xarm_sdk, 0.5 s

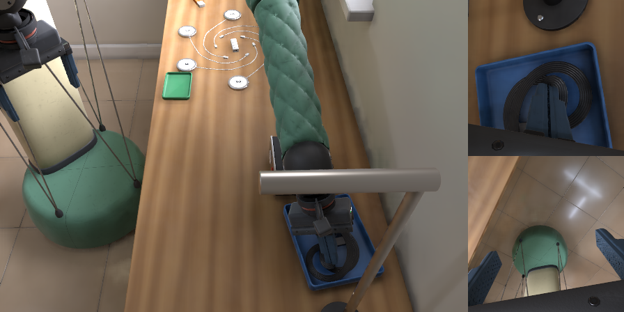R 592 -195 286, 0 0 -100, 0 -100 0, 110. L 1096 39 29, 49 -9 -87, -76 -53 -37, 0. Camera 1228 -377 792, -45 47 -76, 73 69 0
right.set_servo_cartesian([592.4, -194.8, 285.6, 180.0, 0.1, 0.0])
right.set_gripper_position(850)
left.set_servo_cartesian([1096.4, 38.9, 28.5, -156.8, -19.0, -63.4])
left.set_gripper_position(2)

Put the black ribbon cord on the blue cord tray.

right.set_servo_cartesian([592.6, -194.8, 285.7, 180.0, 0.2, 0.0])
left.set_servo_cartesian([1097.2, 39.0, 31.0, -156.6, -19.3, -63.5])
left.set_gripper_position(0)
